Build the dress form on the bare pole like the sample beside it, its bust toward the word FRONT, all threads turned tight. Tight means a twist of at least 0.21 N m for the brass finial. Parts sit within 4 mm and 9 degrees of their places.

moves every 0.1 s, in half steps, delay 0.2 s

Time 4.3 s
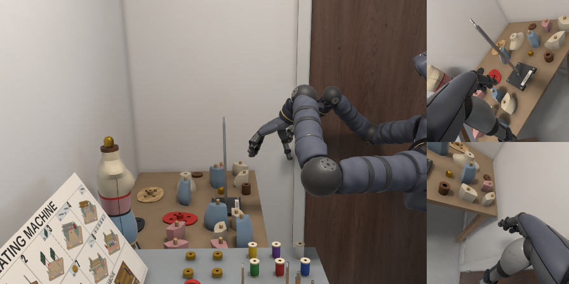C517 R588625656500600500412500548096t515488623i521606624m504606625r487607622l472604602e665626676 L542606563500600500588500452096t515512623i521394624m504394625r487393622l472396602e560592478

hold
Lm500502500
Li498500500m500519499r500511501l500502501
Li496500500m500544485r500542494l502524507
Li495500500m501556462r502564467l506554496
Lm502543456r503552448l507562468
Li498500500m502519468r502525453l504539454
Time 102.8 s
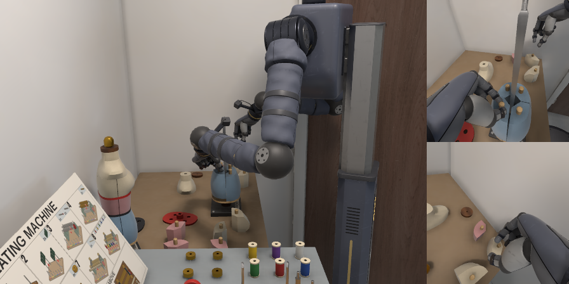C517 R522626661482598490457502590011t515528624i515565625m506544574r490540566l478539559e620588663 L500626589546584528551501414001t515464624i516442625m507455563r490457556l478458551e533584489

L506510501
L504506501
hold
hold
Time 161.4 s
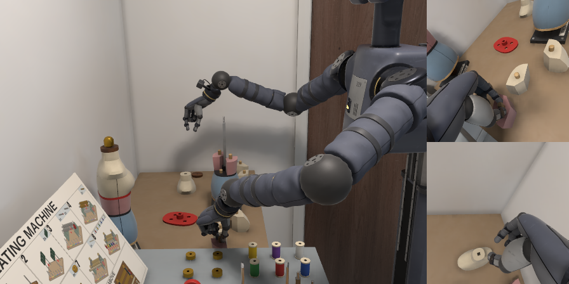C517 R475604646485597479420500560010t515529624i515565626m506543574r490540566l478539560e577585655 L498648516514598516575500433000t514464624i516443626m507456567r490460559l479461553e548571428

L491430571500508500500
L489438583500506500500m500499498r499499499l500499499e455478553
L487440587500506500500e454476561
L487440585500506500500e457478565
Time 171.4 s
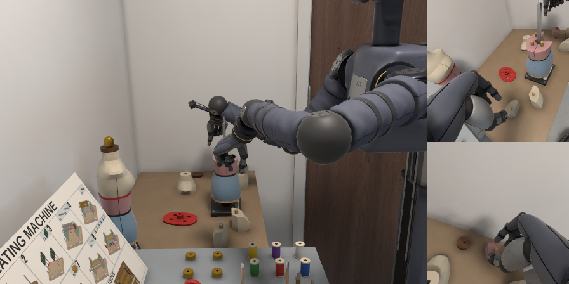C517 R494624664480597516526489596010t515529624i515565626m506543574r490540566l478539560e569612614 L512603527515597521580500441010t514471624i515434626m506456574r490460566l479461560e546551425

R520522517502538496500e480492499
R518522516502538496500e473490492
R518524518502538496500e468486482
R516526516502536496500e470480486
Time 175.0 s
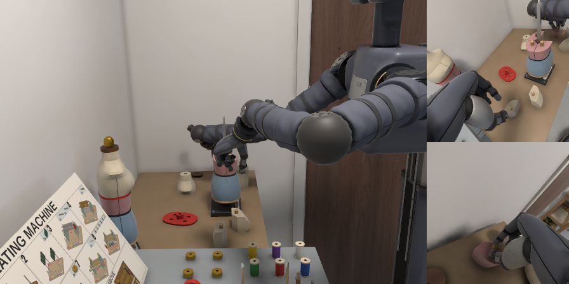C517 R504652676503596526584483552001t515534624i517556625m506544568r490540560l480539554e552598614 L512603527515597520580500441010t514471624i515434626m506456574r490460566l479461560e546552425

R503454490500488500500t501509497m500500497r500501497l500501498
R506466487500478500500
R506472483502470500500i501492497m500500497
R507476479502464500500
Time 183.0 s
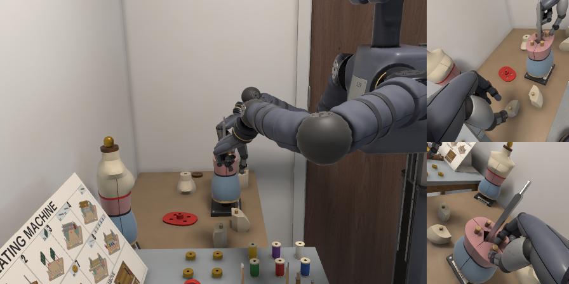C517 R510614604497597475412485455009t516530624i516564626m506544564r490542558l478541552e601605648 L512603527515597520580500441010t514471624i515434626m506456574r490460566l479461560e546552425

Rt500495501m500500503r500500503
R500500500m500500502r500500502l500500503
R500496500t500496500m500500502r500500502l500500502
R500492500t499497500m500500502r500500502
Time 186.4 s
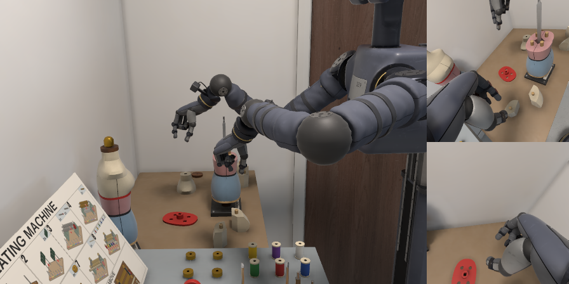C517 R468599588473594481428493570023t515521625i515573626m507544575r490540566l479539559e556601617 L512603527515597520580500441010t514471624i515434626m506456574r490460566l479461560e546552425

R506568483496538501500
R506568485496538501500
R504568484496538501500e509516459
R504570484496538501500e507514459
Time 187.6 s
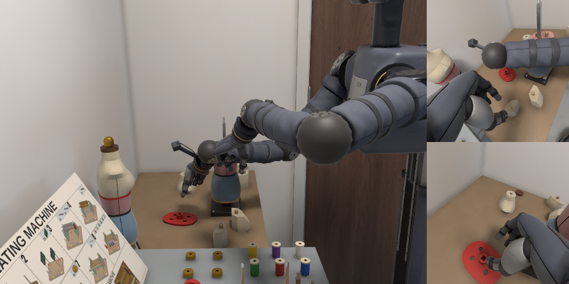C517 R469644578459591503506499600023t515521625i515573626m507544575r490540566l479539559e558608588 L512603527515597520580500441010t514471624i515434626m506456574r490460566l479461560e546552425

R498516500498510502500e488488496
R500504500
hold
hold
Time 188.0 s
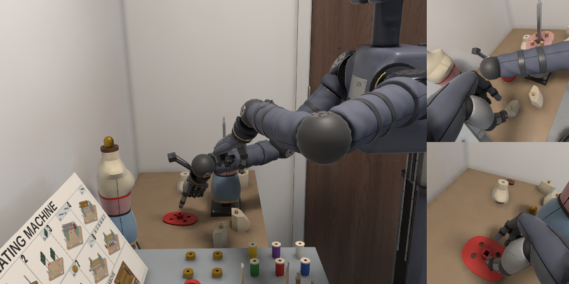C517 R469651578458590507518500598023t515521625i515573626m507544575r490540566l479539559e555605587 L512603527515597520580500441010t514471624i515434626m506456574r490460566l479461560e546552425

R494520501e492494501
R490540503t500502500i499498500e486486500
R487548504e482482496
R485546504i500499500e481480489
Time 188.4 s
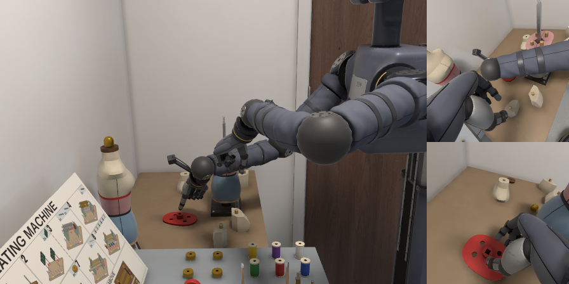C517 R467655578458591507517500598022t515521625i515573626m507544575r490540566l479539559e553604587 L512603527515597520580500441010t514471624i515434626m506456574r490460566l479461560e546552425

R490536503e483484490
R494522501e489488493
R498510502e494494497
Re498500500
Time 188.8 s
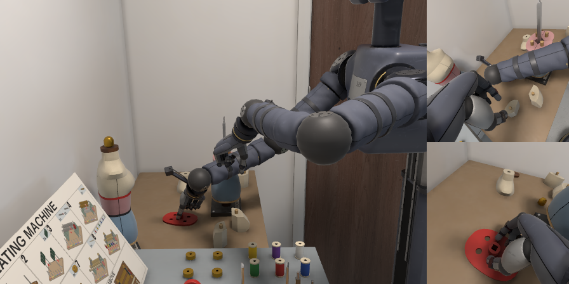C517 R465663578458591507518500598020t515522625i515572626m507544575r490540566l479539559e550600585 L512603527516597520580500441010t514471624i515434626m506456574r490460566l479461560e546552425

hold
Rt500505500i500494500
Rt500506500
Ri500493500
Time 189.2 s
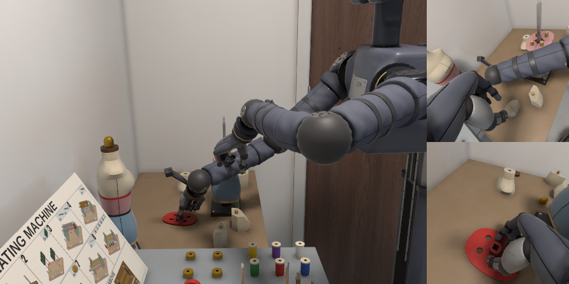C517 R465664579458591507517501598019t515523625i515571626m507544575r490540566l479539559e550600585 L512603527515597520580500441010t514471624i515434626m506456574r490460566l479461560e546552425

Rt500506500i500493500
Rt499505500i500493500
Rt500501499i500497499
R500502500t500507498i501493498m500500499r500500499
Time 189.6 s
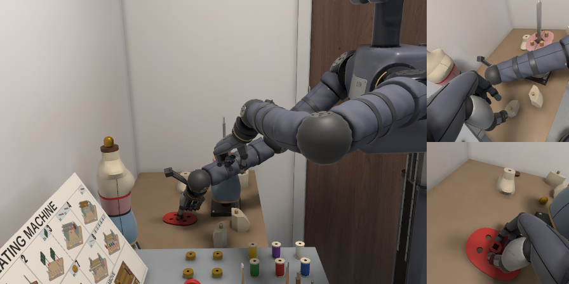C517 R465663579458591507517500598011t515528625i515564626m507544575r490540566l479539559e550600585 L512603527515597520580500441010t514471624i515434626m506456574r490460566l479461560e546552425

Rt501512496i502488496m500500497r500500497l500500498
Rt501514496i502487496l501500497
Rt501514496m500500497r500500497
Rt500509498i501491498m500500497r500500497l501501498
Rt500506498i501494498m500500497r500500497l500500498
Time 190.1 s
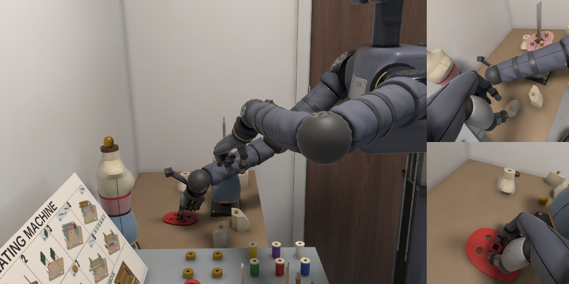C517 R465664579458591507517500598009t515529624i515563626m507544572r490540563l479539557e550600585 L512603527515597520580500441010t514471624i515434626m506456574r490460566l479461560e546552425

Rm500500497r500500497l500500498
R500496500m500500497l500500498
R500476500m500500497r500501498l500501498e494498517
R500454502500498500500e494496533
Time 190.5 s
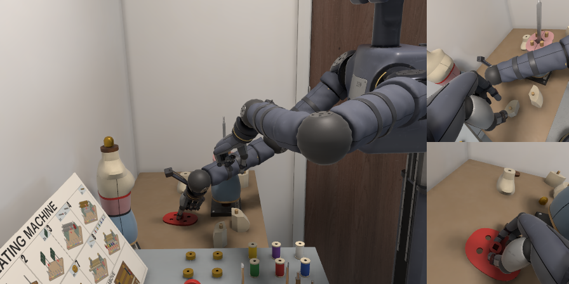C517 R465664579458591507517500598010t515528624i515563625m507544569r490540560l479540554e550600585 L512603527515597520580500441010t514471624i515434626m506456574r490460566l479461560e546552425

R502440502500490500500t501508498i501493498m500500498l500501499e500504546
R504436502500480500500r499501499
R507430505500472500500t501509498i501491498m500500498
R507424507500466500500t501511498i501490497m500501498r500501498l500501499
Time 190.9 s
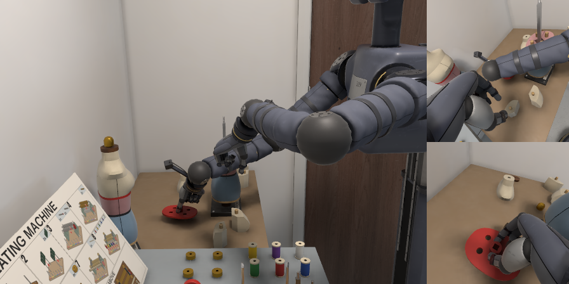C517 R465653579458591505512500599010t515529624i516563625m507544566r490541558l478541553e550601595 L512603527516597520580500441010t514471624i515434626m506456574r490460566l479461560e546552425

R509420507500464500500t501512497i501488496
R509420507500464500500t502513497i502487496r500501498e507488568
R509422507500464500500t502515496i503486496m500500499l500500499e504482565
R507422507500462500500i502486496e502478561
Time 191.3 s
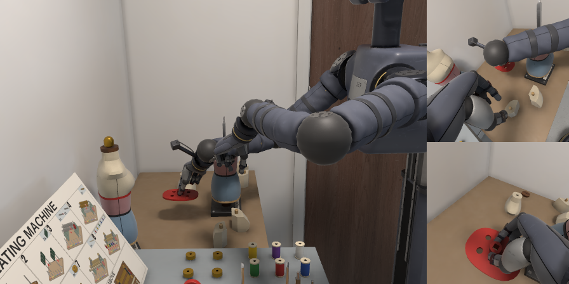C517 R467637580458591494486500599010t515529624i515562625m507545564r490542557l478542552e553601610 L512603527516597520580500441010t514471624i515434626m506456574r490460566l479461560e546552425

R507420505500462500500e503476555
R507420505500464500500r500501500e501474551
R509422507500464500500e500472548
R507422507500464500500e500470546
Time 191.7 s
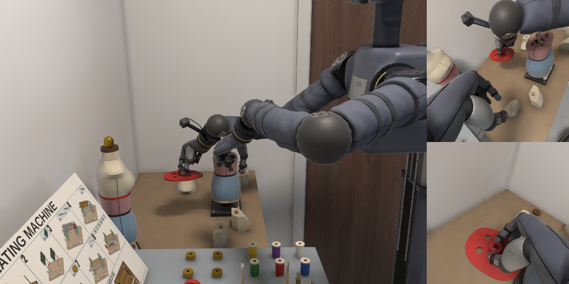C517 R469619581462591483459500591010t516529624i515563626m507545563r490542556l478542551e554596622 L512603527516597520580500441010t514471624i515434626m506456574r490460566l479461560e546552425

R507420507500464500500e501466542
R507420507500464500500e499464540
R507422505500462500500
R507422507498462500500
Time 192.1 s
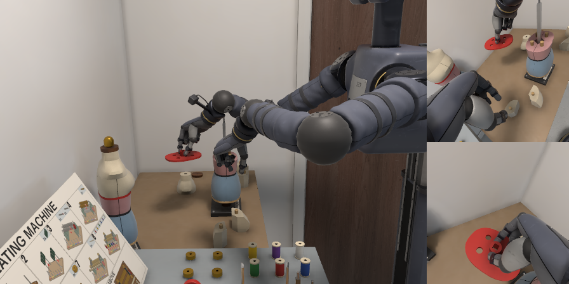C517 R471602582468591473436500577010t516529624i515563626m507545563r490543556l478542551e553589632 L512603527515597520580500441010t514471624i515434626m506456574r490460566l479461560e546552425

R509420507498464500500
R513422508500464500500
R519424511500464500500
R526428516500464500500
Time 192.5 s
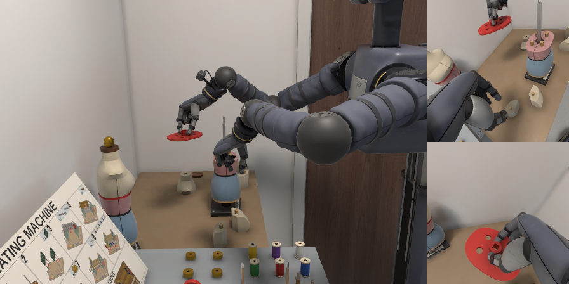C517 R473585583477591465417500556010t516529624i515563626m507545563r490543556l478542551e553581638 L512603527516597520580500441010t514471624i515434626m506456574r490460566l479461560e546552425

R540440521500464500500
R553456527500464500500e532476547
R563476530500464500500
R568492533498462500500
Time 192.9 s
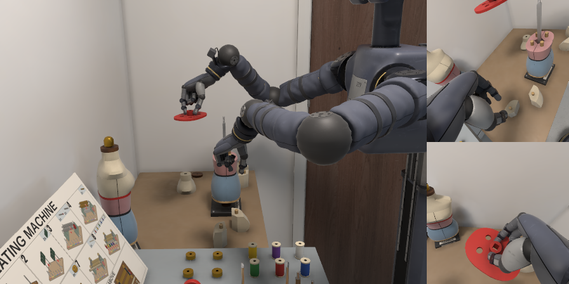C517 R481570586487591460405500531010t516529624i515563626m507545563r490543556l478542551e557575647 L512603527516597520580500441010t514471624i515434626m506456574r490460566l479461560e546552425

R568498533498462498500
R566502533500464498500
R559510530500468500500
R548518522500472500500
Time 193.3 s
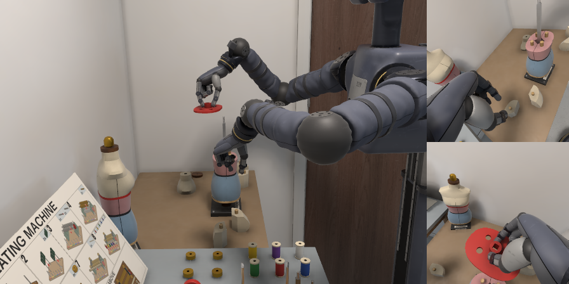C517 R496568593499591458400500503010t516529624i515563626m507545563r490543556l478542551e571574657 L512603528516597520580500441010t514471624i515434626m506456574r490460566l479461560e546552425

R528524514500484498500t501512497i502488496
R511526506498494498500t500507498i501492497
R502516500t500506499i501493498m500500501
Rr500499501l501500501
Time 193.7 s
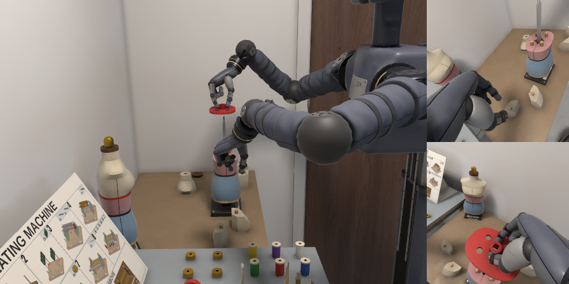C517 R505573598506591458401500486010t516529624i515563626m507545563r490543556l478542551e580575662 L512603528515597520580500441010t514471624i515434626m506456574r490460566l479461560e546552425

Rm500500502l501499501
hold
R500500500502500500500
R500504498502496498500
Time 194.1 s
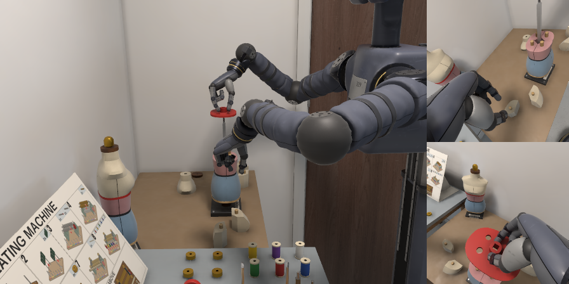C517 R505574598506590458401500486010t515529625i515563625m507545564r490542557l479541552e580575662 L512603527515597520580500441010t514471624i515434626m506456574r490460566l479461560e546552425

R501510496502492498500
R500512498502494498500
R500514500
R500516500
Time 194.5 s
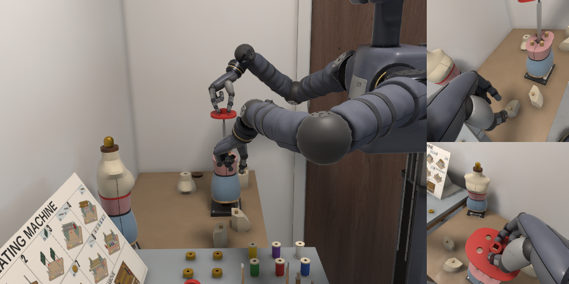C517 R505576597509591460402502482011t515529625i515563625m507545565r490542557l479541552e579575661 L512603527515597520580500441010t514471624i515434626m506456574r490460566l479461560e546552425

R502520500
R502522500
R500522500
R500522500
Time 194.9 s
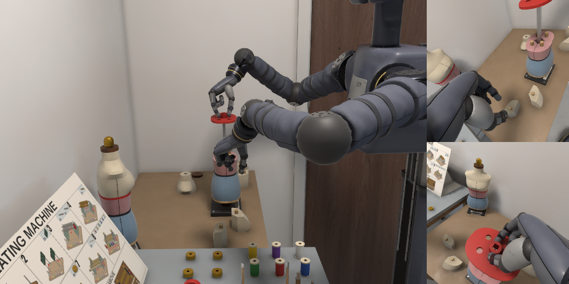C517 R505580597509591460402502482011t515529625i515563625m507545565r490542557l479541552e582577662 L512603527515597520580500441010t514471624i515434626m506456574r490460566l479461560e546552425

R500524500
R500534500
R500544500
R500560500
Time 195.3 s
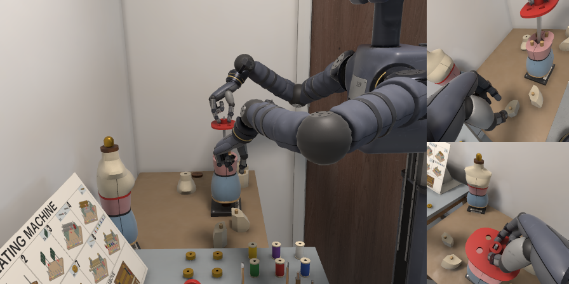C517 R505586597509591460402502482011t515528625i515563625m507545565r490542557l479541552e584579662 L512603527515597520580500441010t514471624i515434626m506456574r490460566l479461560e546552425

R500572500
R500574500
R500566500
R500552500
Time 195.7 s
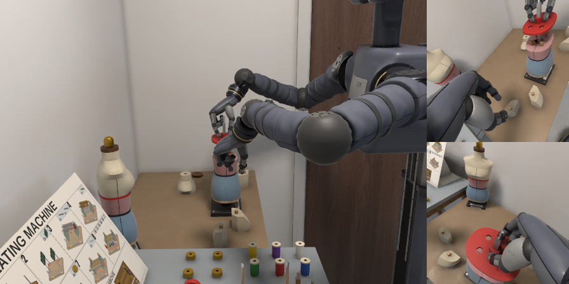C517 R505601597509591460402502482011t515528625i515563625m507545565r490542557l479541552e589583661 L512603527515597520580500441010t514471624i515434626m506456574r490460566l479461560e546552425

R500538500
R500526500
R500520500
R500516500
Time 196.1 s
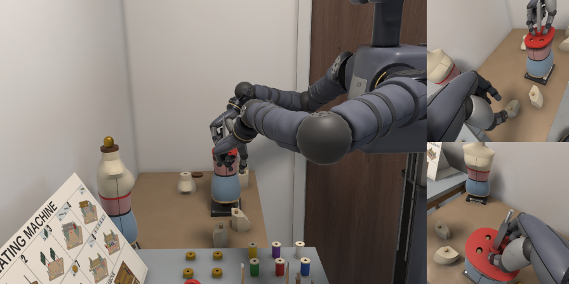C517 R505610597509591460402502482011t515528625i515563625m507545565r490542557l479541552e592586661 L512603527515597520580500441010t514471624i515434626m506456574r490460566l479461560e546552425

R500514500
hold
hold
hold
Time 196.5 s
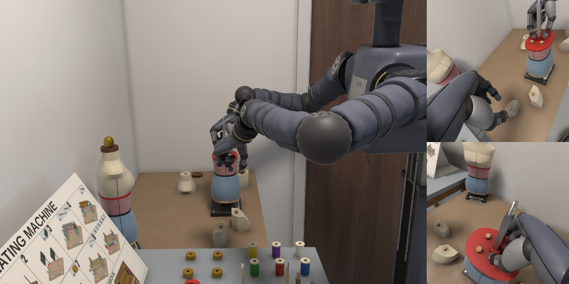C517 R505613597509591460402502482011t515528625i515563625m507545565r490542557l479541552e593587660 L512603527515597520580500441010t514471624i515434626m506456574r490460566l479461560e546552425

R500500500500504500500
R502500500500508500500
R502500500500508500500
R500500500500508500500
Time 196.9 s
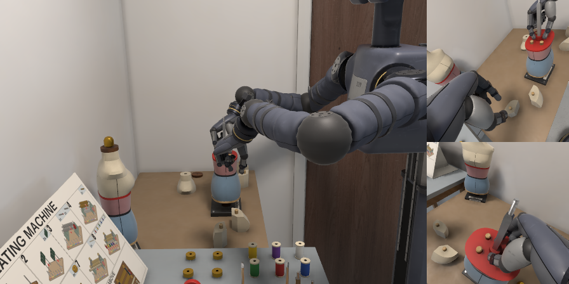C517 R505613597508591460401502485011t515528625i515563625m507545565r490542557l479541552e593587660 L512603527515597520580500441010t514471624i515434626m506456574r490460566l479461560e546552425

R500500500500506500500
hold
hold
Rt501506499i500495499r500500501l500500501
